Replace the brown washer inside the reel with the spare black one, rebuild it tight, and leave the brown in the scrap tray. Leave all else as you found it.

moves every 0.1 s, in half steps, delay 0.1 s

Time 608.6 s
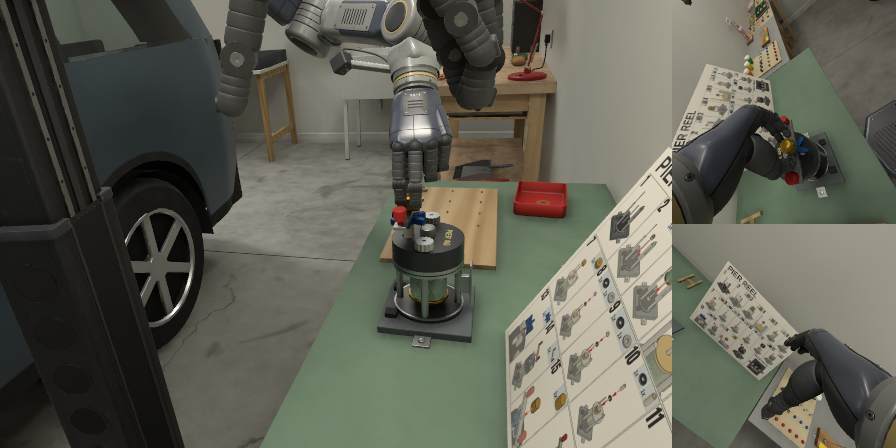C524 R500509313500600500600500492096t515488623i521606624m504606625r487607622l472604602e421513310 L519562406500600501502499600030t515476624i524431625m506431625r490459560l478460554e488510500

L497498500500404500500r500501504l501500502
L497498500500402500500m500501500r500500502
L500500500501398499500r500500502l501500502
L501500501501392499500l500500502
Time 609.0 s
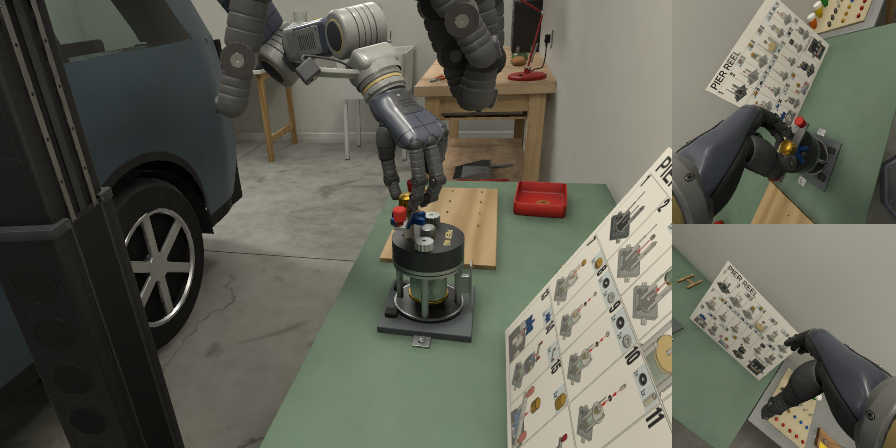C524 R500509312500600500600500492096t515488623i521606624m504606625r487607622l472604602e421513310 L519561406499600499435500576029t515475624i524432626m506431625r490460565l479461557e473521499

L500500503501390499500
L497504506503392500500l500500501e501520418
L497506506503394500500l500500501
L498502504503392500500e562484420
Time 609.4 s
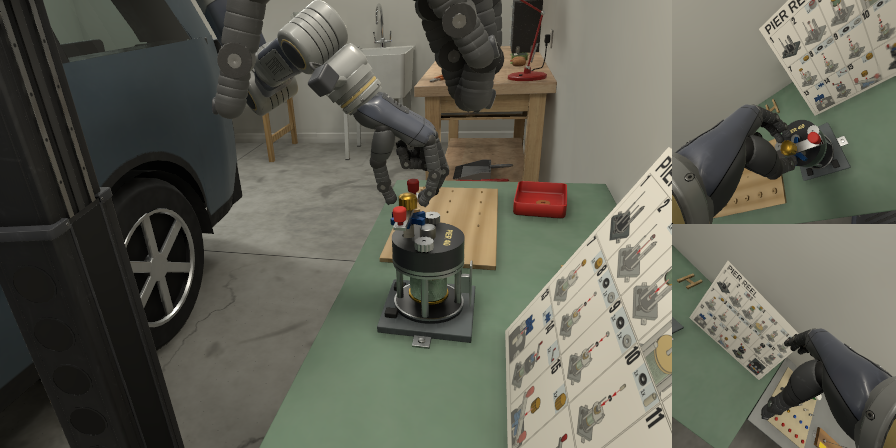C524 R500509312500600500600500492096t515488623i521606624m504606625r487607622l472604602e421513310 L519561406500600499400500505028t515475624i524432626m506432625r490460566l479461559e464531481

L497500503503406500500
L499498501501448499500
hold
L496498504
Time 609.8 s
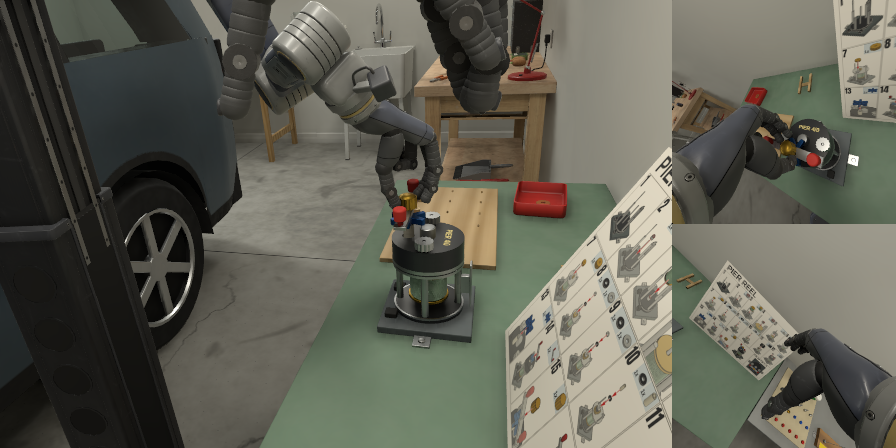C524 R501509312500600500600500492096t515488623i521606624m504606625r487607622l472604602e421513310 L519561406501600500411501454028t515475624i524432626m506432625r490460566l478461559e474529468

hold
L497500503t500495500i500506500m500505500
L499502501
L499504501t500495500i500506500m500505500
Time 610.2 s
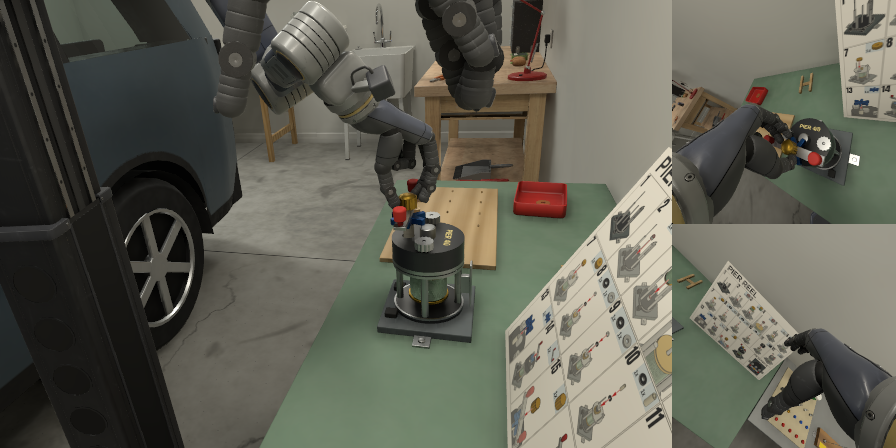C524 R500509312500600500600500492096t515488623i521606624m504606625r487607622l472604602e421513310 L519561406501600500411501454023t515473624i524434626m506434625r490460566l478461559e474528467

Lt500498500i500506500m501505500
Lt500501500i500506500m501500500
Lt500497499i499502499m500501499
Lt501490497i499503498m499503498r500500498l501500499
Lt501486496i498505497m499506497r500500497l501500497
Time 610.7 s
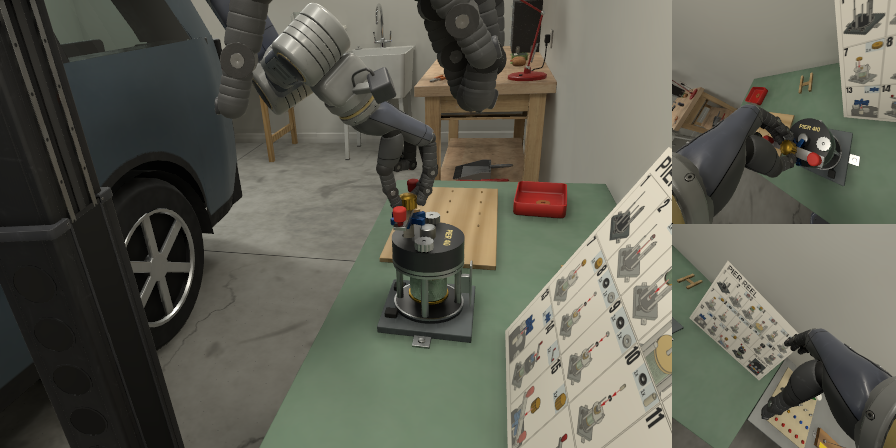C524 R500509312500600500600500492096t515488623i521606624m504606625r487607622l472604602e421513310 L519562406501600500411501454019t515472625i524439626m507437625r490460566l478461559e474529467

L497498503500516500500t501490497i499505498m500505498
L498498504500560500500t501491498r500500497l501500497
L498500504499594501500r500500497l500500498e448518574
L497498503500606500500t500490498l500500498
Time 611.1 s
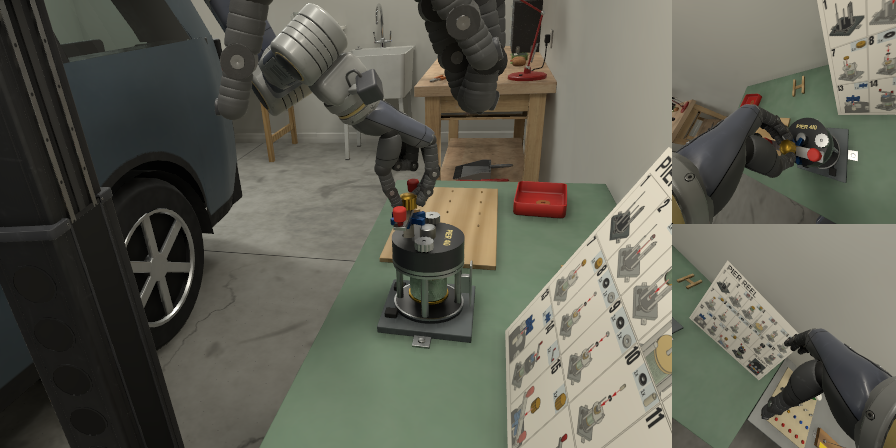C524 R500509312500600500600500492096t515488623i521606624m504606625r487607622l472604602e421513310 L519562406500600500404500473017t516470624i524439625m506437625r490460563l479461556e470530472

L497498503500606500500t500488497i499507499m500505499r500500497l500500498e458502570
L499498501500608500500t499487496i499508498m500506498l500499498e498482575
L499500501499610499500r500499497l500499498
L497500503500606500500m500507497l500499498
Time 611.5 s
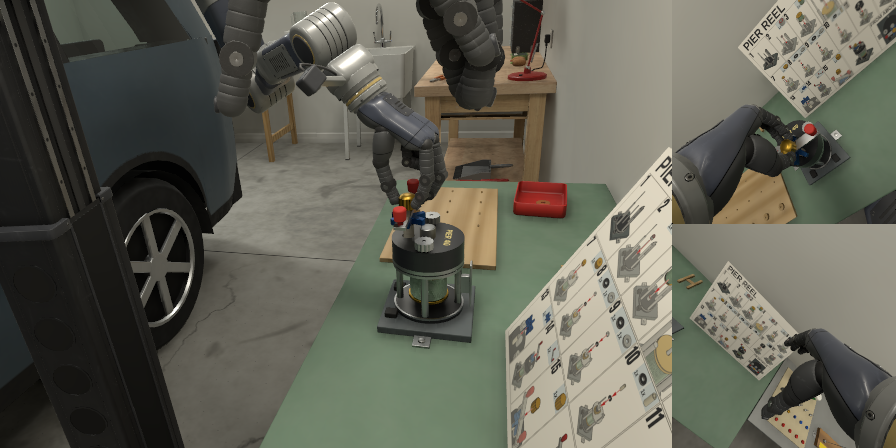C524 R500509312500600500600500492096t515488623i521606624m504606625r487607622l472604602e421513310 L519562406500600501413499550017t516469624i524439626m506437625r490460559l479460554e463530488

L497500503499602501500l500499498
L498502504500602503500r499499499
L498500504501600501500
L498500504500602500500
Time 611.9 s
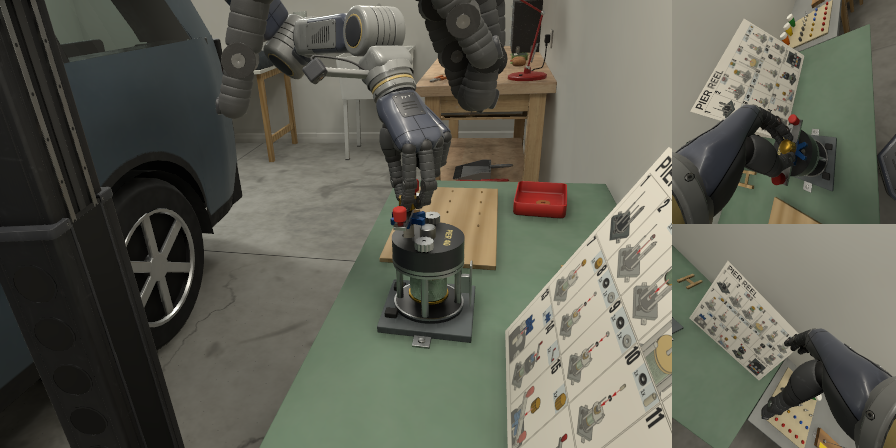C524 R500509312500600500600500492096t515488623i521606624m504606625r487607622l472604602e421513310 L519562406500600500474500596016t515469624i524440625m506437625r490459557l478459552e480516501

L500500503499604501500r500499499
L500500503500608503500
L499500501501610501500
L499498501500612500500e566450403
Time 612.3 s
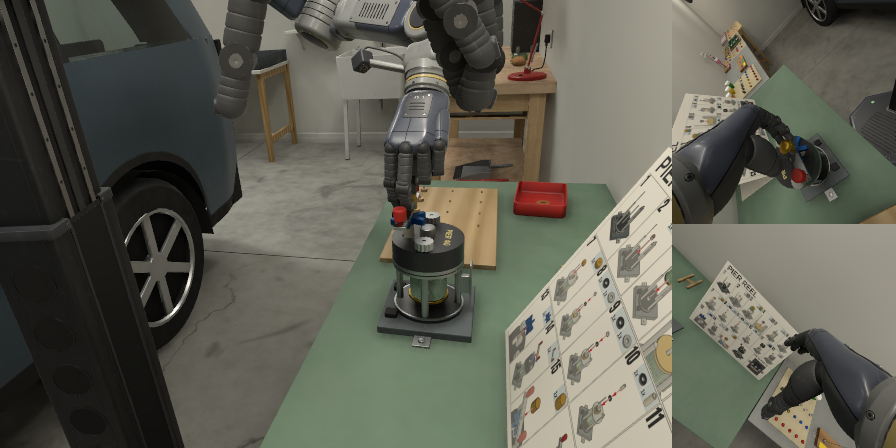C524 R500509312500600500600500492096t515488623i521606624m504606625r487607622l472604602e421513310 L519562406500600500548500587016t515469624i524439625m506437625r490458556l478459551e495506493

L499498501500612500500
L499498501501580501500
L499498501501534501500
hold
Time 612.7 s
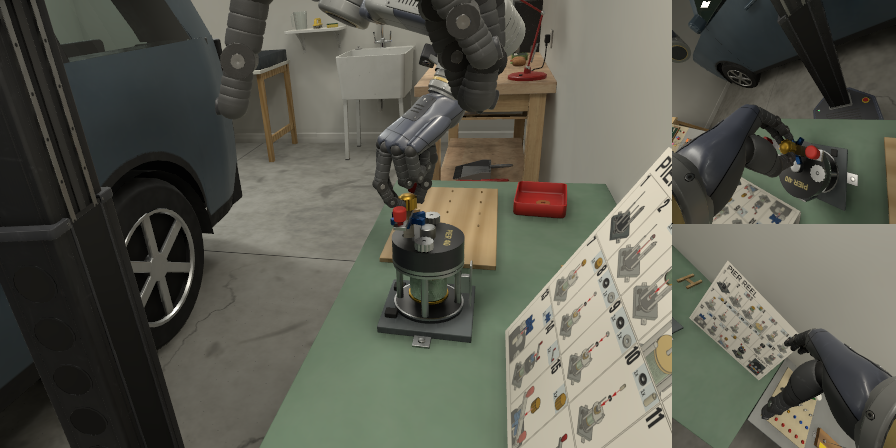C524 R500509312500600500600500492096t515488623i521606624m504606625r487607622l472604602e421513310 L519562406500600500595500532016t515469624i524439625m506437625r490458556l478459551e506497475

hold
L499496501500498500500t501488497i498506498m500506498r500499499
L499494501501488499500t500495499i499503499m500503499r500499500
L499494501501450499500t500501500i500499500m500500499r500501500e486514547
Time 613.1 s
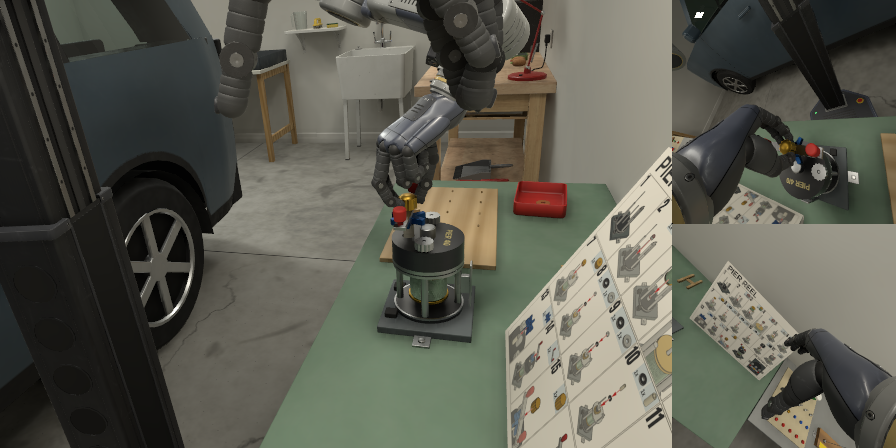C524 R500509312500600500600500492096t515488623i521606624m504606625r487607622l472604602e421513310 L519562406500600500595500530017t515470624i524439625m506437625r490458556l478459551e506497474

L499496501500412500500t500502500i500499500m500498500r500501500
L497496503497394500500t500503500i500498500m500497500e451540595
L497498503499392499500t500504500i500497500m500496500
L497500503500394500500m500497500
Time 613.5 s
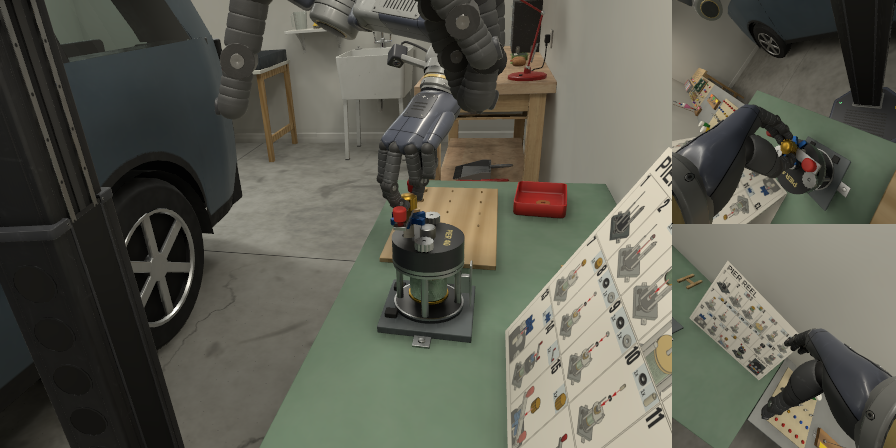C524 R500509312500600500600500492096t515488623i521606624m504606625r487607622l472604602e421513310 L519562406500600500566499575021t515472624i525436626m506435625r490459556l478459551e499503489

L497498500500398500500t500501500m500499500
L497498500500402500500i500497500r500500502l500501501
L497498500499404501500
L497500500499404501500r500501502l500500503
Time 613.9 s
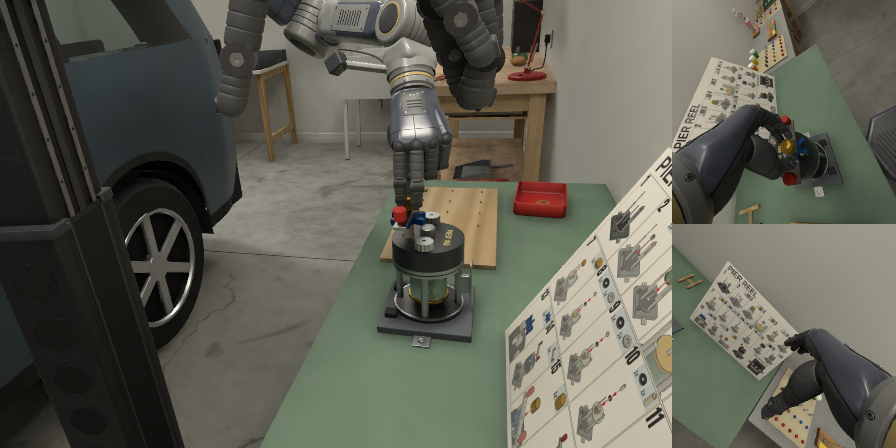C524 R500509312500600500600500492096t515488623i521606624m504606625r487607622l472604602e421513310 L519562406500600501495499600026t515474624i525434626m506433625r490459557l478459551e486511501

L497500500500402500500m500499500r500502503l500501503
L499498501501398499500i499500499r500501506
L500498503501392499500l501502503
L500500503501390499500i499500500l501501503e459546413
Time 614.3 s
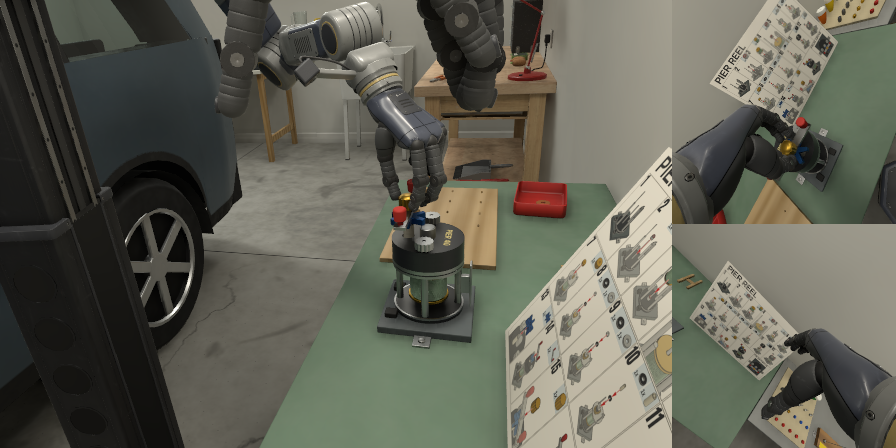C524 R500509312500600500600500492096t515488623i521606624m504606625r487607622l472604602e421513310 L519561406499600500429500570027t515474624i524432626m506432625r490460561l478460555e470525496

L498504504503392500500r500500502l501501503
L498504504503394500500r500500502e535500420
L498504504503392500500l500500502
L498500504503404500500
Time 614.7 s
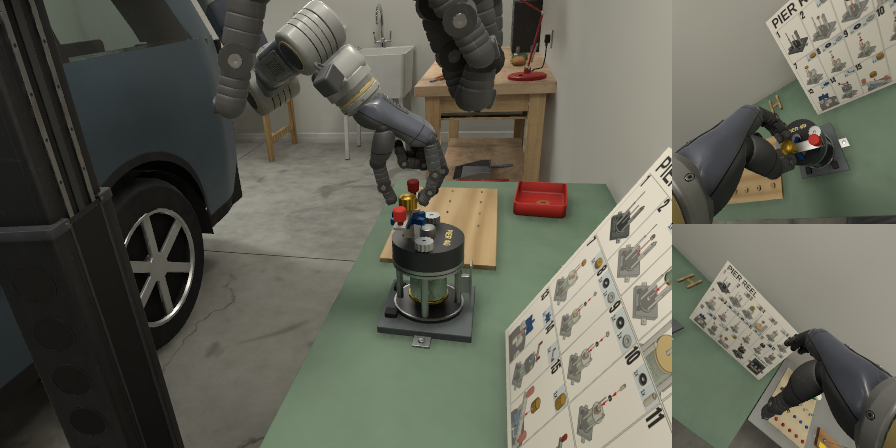C524 R500509312500600500600500492096t515488623i521606624m504606625r487607622l472604602e421513310 L519561406500600499400500497028t515474624i523432626m506432625r490460565l479462558e467531478

L496498501501444499500
L496498501
L496500504501498501500
hold
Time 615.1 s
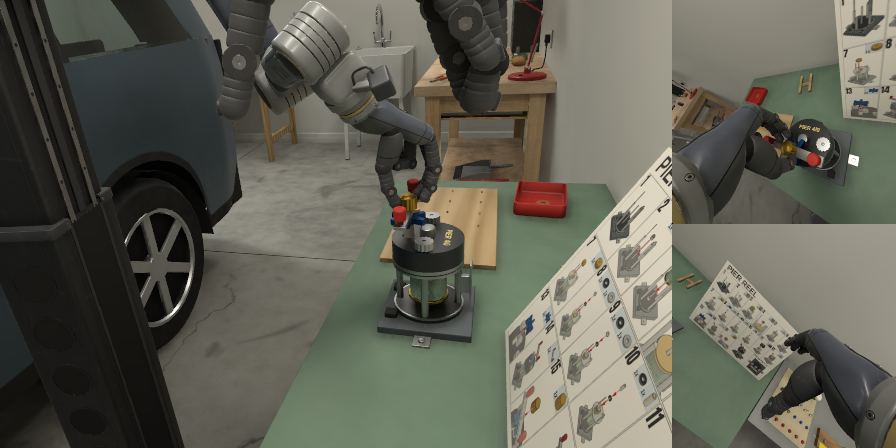C524 R501509312500600500600500492096t515488623i521606624m504606625r487607622l472604602e421513310 L519561406501600500411501454028t515474624i523432626m506432625r490460566l478461559e474529467

hold
L500502500t500496500i500505500m500504500
L500504500
Lt500496500i500506500m500504500
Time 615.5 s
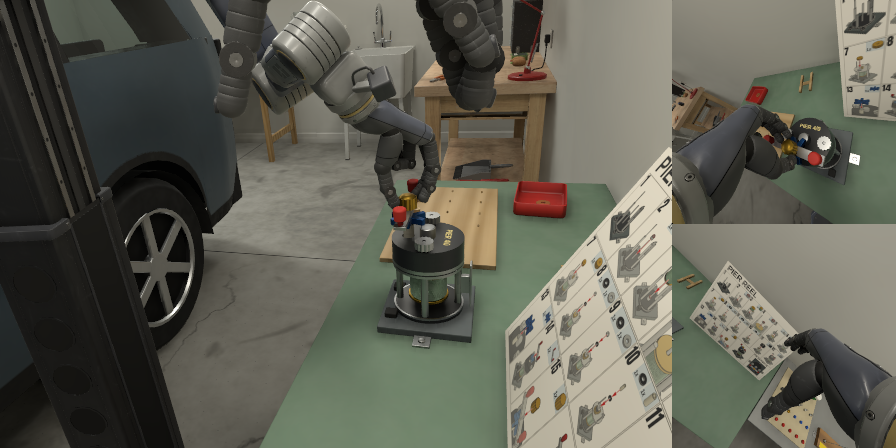C524 R500509312500600500600500492096t515488623i521606624m504606625r487607622l472604602e421513310 L519561406500600500411500454026t515474624i523433626m506432625r490460566l478461559e474528467

Lt500501500i500506500m500505500
Li500506500
Lt501497499i500502499m500501499
Lt501491498i499504498m500502498r500500498l500499499
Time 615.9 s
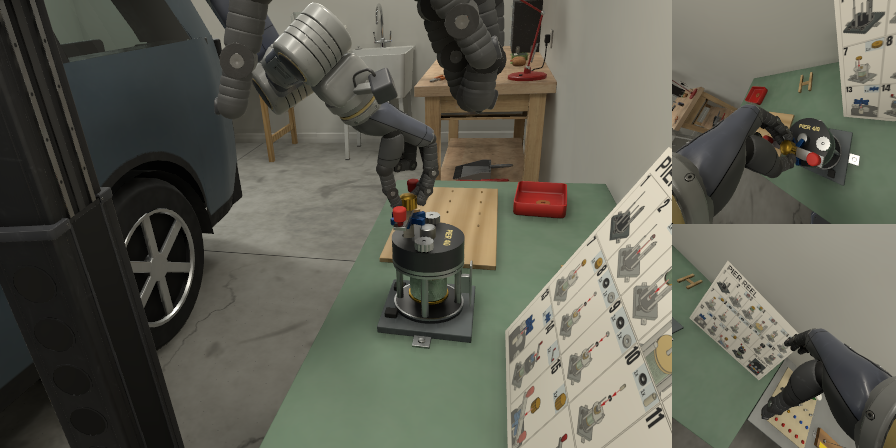C524 R500509312500600500600500492096t515488623i521606624m504606625r487607622l472604602e421513310 L519562406500600500411500454020t515473624i524439626m507437626r490460566l478461559e474528467

L496500501500508500500t501486496i499506497m499505497r500500497l501500497
L497500503500546500500t501486497l501499497e481508542
L498500504500586500500i499507498m500506498r500500497
L497500506500604500500r500500497l501499498e441516578
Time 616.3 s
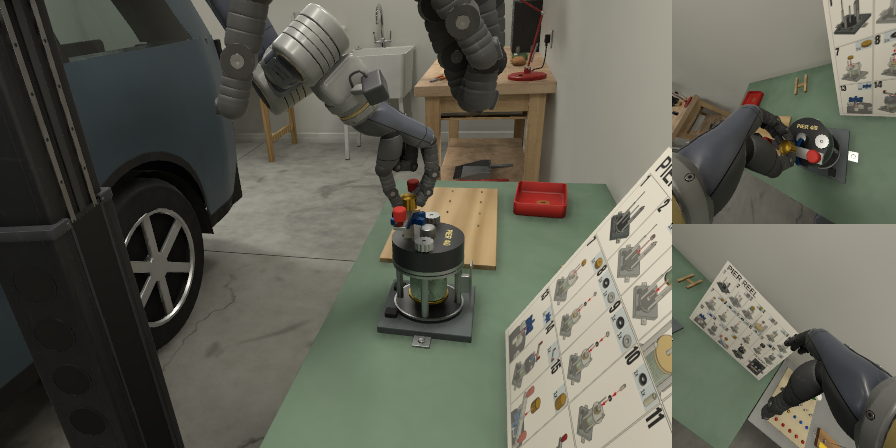C524 R500509312500600500600500492096t515488623i521606624m504606625r487607622l472604602e421513310 L519562406500600501405500467017t515470624i524440625m506437624r490460563l479461557e472529471

L498500504499606499500l500500498e454506574
L500500503497608500500t499488496i498508497r500500497l500500498
L499500501500610500500e530464584
L499500501500608500500r500499497l500499498
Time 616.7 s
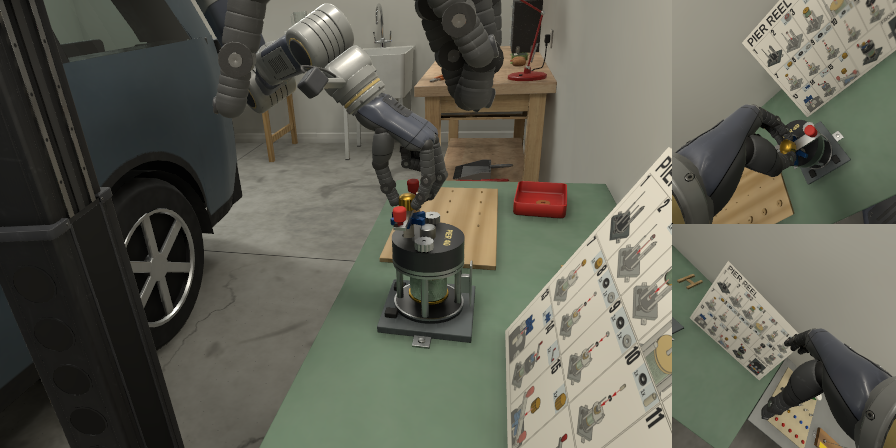C524 R500509312500600500600500492096t515488623i521606624m504606625r487607622l472604602e421513310 L519562406500600500410500544016t516469624i524439625m507437625r490460560l479460554e463530487

L498500504499604501500
L498500504499600501500
L500500506500596500500t499488497i499507498r499499499l500499498
L501500504500598500500
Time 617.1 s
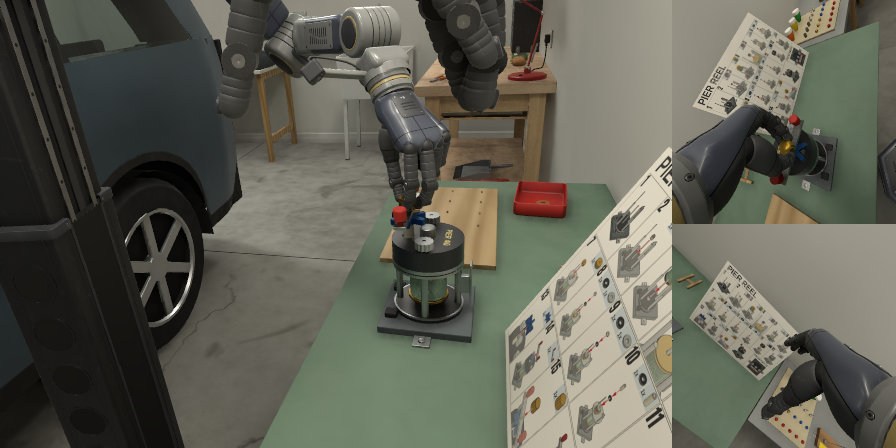C524 R500509312500600500600500492096t515488623i521606624m504606625r487607622l472604602e421513310 L518562406500600501477499597016t516469624i523439625m507437625r490459557l479459552e484512502

L501500504500602503500
L501500501499606501500r500499499
L501500501499608501500
L501500501500610500500
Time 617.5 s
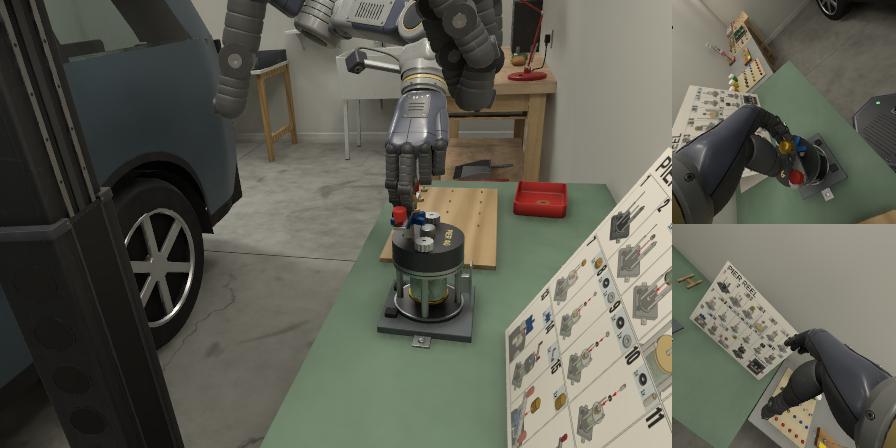C524 R500509312500600500600500492096t515488623i521606624m504606625r487607622l472604602e421513310 L518562406500600501542499591016t515469624i524439625m507437625r490458557l478459551e495505495

L500500500500612500500e558454394
L500498500501594501500
L499498499501552501500
hold
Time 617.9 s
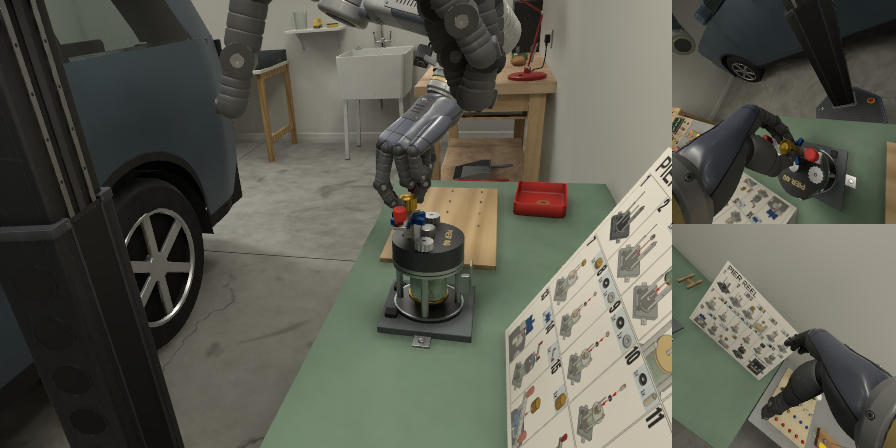C524 R500509312500600500600500492096t515488623i521606624m504606625r487607622l472604602e421513310 L519562406500600500593500536016t515469624i524439625m507437625r490458556l478458551e506497476

hold
hold
L499496499500498500500t499493498i499504499m500503499
L500494500500490500500t500499500i500501500m500501500
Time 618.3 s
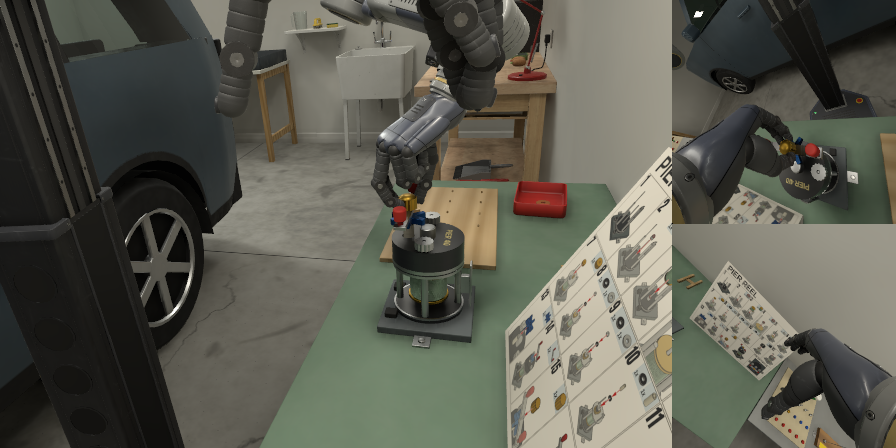C524 R500509313500600500600500492096t515488623i521606624m504606625r487607622l472604602e421513310 L519562406500600500596500529016t515470624i524439625m507437625r490458556l478458551e507496473

L499494501500452500500t500501500i500499500m500499500
L499496501500412500500t500503500i500498500m500498500e467528586
L499496501499392499500t500503500i500497500m500497500
L498498504499390499500t500503500i499498500m500497500
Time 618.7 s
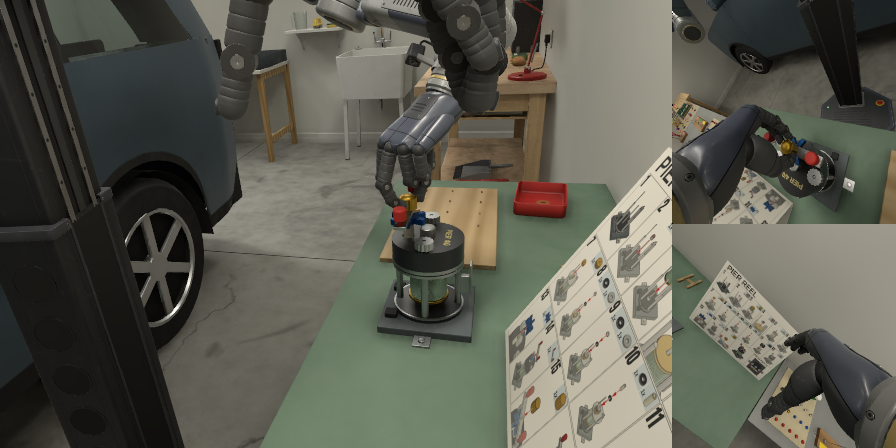C524 R500509312500600500600500492096t515488623i521606624m504606625r487607622l472604602e421513310 L519562406500600501580500560021t515472624i524437626m507436625r490458556l478458551e503500483

L497498503500394500500t500501500e440534576
L496498501500398500500i500498500
L497498500500402500500
L499500499499406501500i500499499
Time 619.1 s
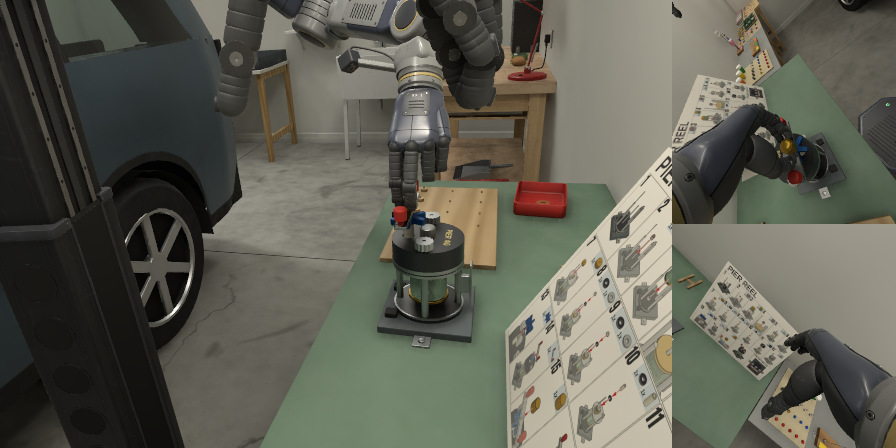C524 R500509313500600500600500492096t515488623i521606624m504606625r487607622l472604602e421513310 L519562406500600501504499600026t515474624i524434626m507433625r490458556l478458551e487509502

L497500500499408499500t500501500i500498499r500502503l500501501
L497498500499404499500m500499500r500502506l500502505
L499498501500400500500i500499500r500500505l500501504
L500500503500394500500r500500503l500500504
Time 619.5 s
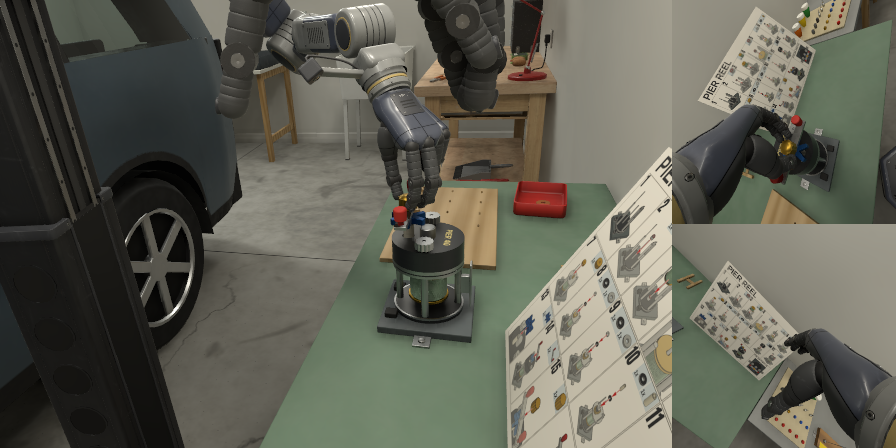C524 R500509312500600500600500492096t515488623i521606624m504606625r487607622l472604602e421513310 L518561406500600500445500584027t515474624i524432625m507433625r490460559l478460552e476519501

L500500503501390499500r500500502l501501504e453554410
L500502503503392500500r500500502l501501504
L498504504503394500500r500500502e528506415
L498504504503392500500r500500502
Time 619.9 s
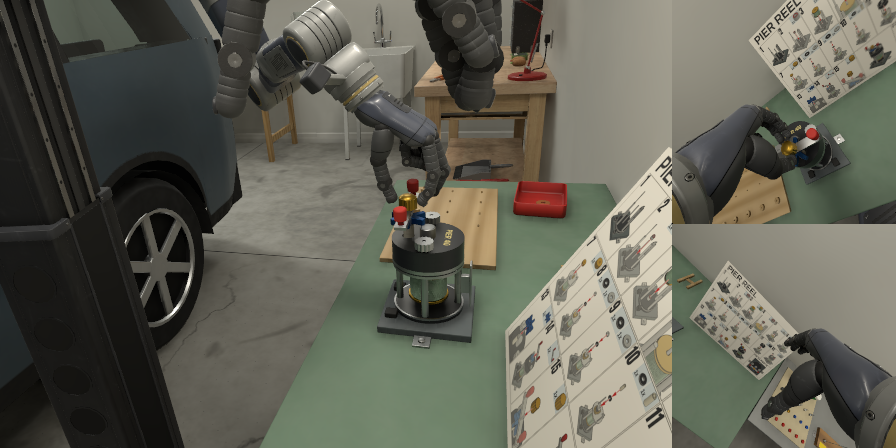C524 R500509312500600500600500492096t515488623i521606624m504606625r487607622l472604602e421513310 L519561406500600499402500519028t515474624i524432625m507432625r490459563l479461558e466531483

L498500504503400500500r500500502
L496498501501440501500
L496498501500480500500r500500501
hold
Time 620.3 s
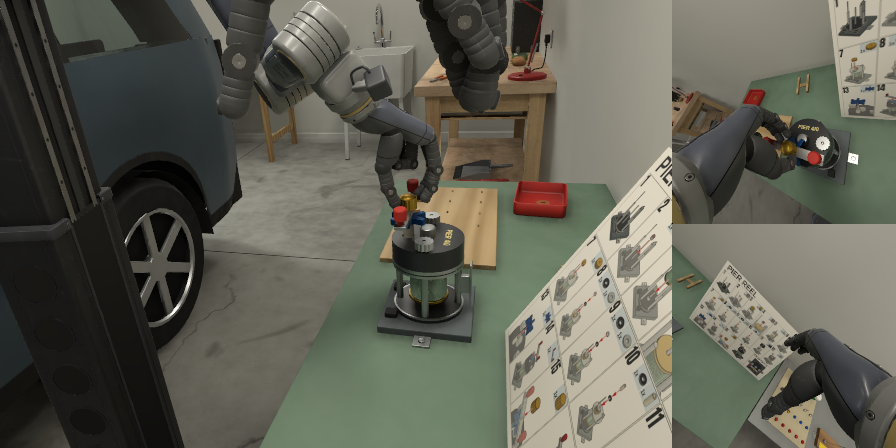C524 R501509312500600500600500492096t515488623i521606624m504606625r487607622l472604602e422513310 L519561406500600500411500455028t515474624i524432625m507432625r490459565l479461559e474529468

hold
L498500504501500501500
hold
L499502501t500495500i500504500m500505500
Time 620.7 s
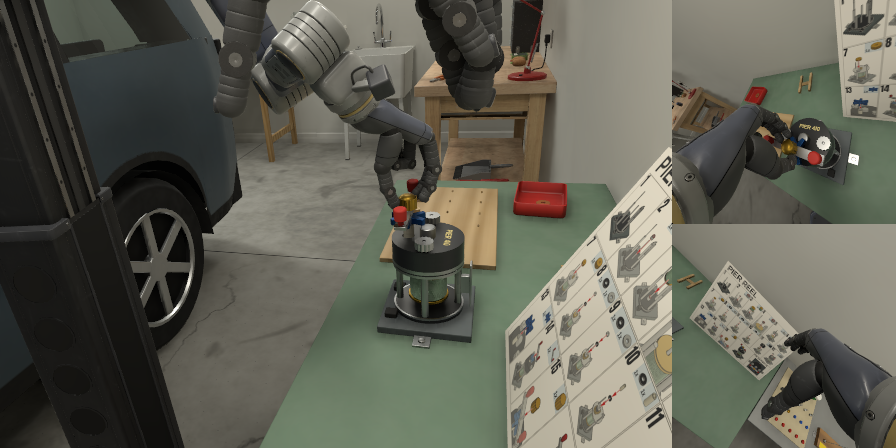C524 R500509313500600500600500492096t515488623i521606624m504606625r487607622l472604602e421513310 L519561406500600500411500454028t515474624i524432625m507432625r490460566l479461559e474528468

L499504501
Li500504500
Lt500501500i500504500m500505500
L497500503i500504500m499500500
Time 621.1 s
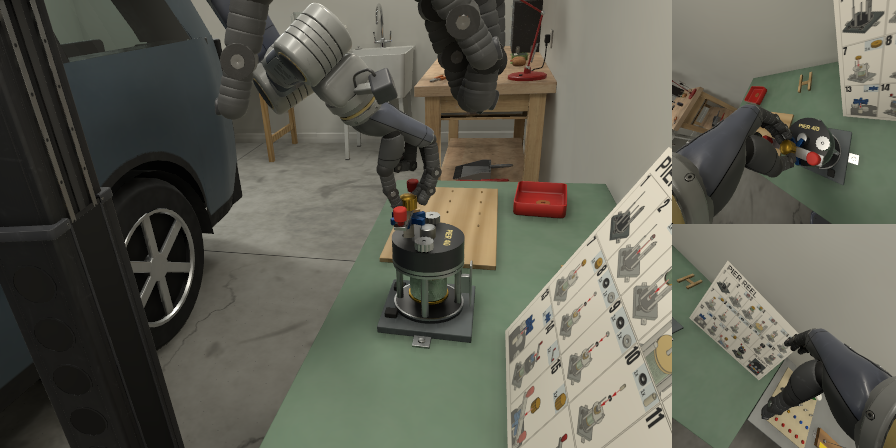C524 R500509312500600500600500492096t515488623i521606624m504606625r487607622l472604602e421513310 L519562406500600500411500454021t515471624i524436625m507436625r490460566l479461559e474528467

Li500504500
Lt500496499i500501500m500502499
Lt501491498i499502499m500505499r500500498l500500499
L497500503500528500500r500500497l501500497e492504526
L497500503500574500500t500494499i499503499
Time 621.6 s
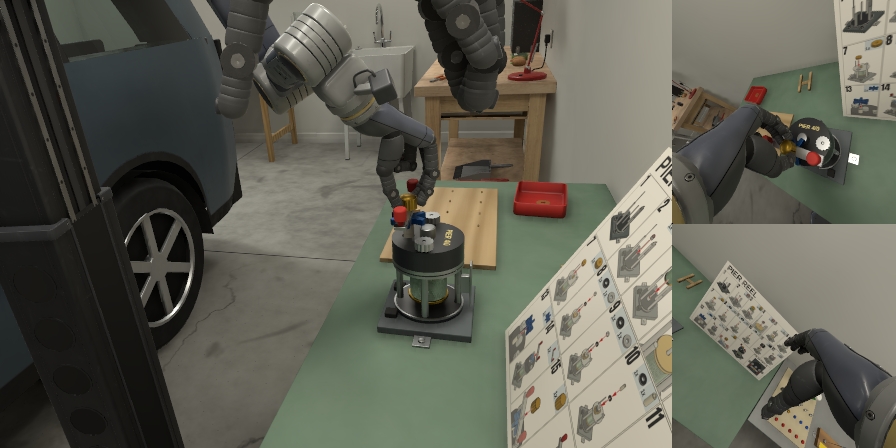C524 R500509312500600500600500492096t515488623i521606624m504606625r487607622l472604602e421513310 L519562406500600500410500456018t515470624i524438625m506437625r490459565l479461559e474528467

L498500504500600500500t500493498m500505498r500500497l501499497e445516579
L498500504499606499500t499491498i500504499r500500497e449508578
L499500501499608499500t499489497i500505498m500506497l500500498
L499498501500610500500t498488497i499506498r500500497l500500498e516470583
